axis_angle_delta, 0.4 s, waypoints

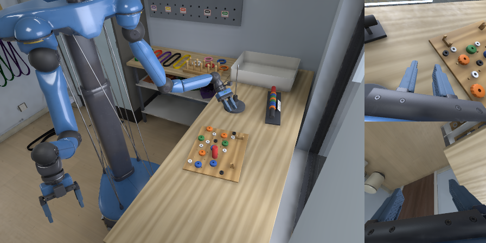R 548 -417 242, 35 -15 -93, 3 99 -15, 94. L 426 605 99, 78 -9 -62, -12 -99 0, 33. Base. Camera 1205 -366 1003, -62 47 -63, 64 77 -6

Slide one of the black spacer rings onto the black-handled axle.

right position: 0.0 0.0 0.0
left position: 10.0 -8.5 -3.4; rotation: 0.14 0.97 -0.18 6.5
base: 0.0 0.0 0.0
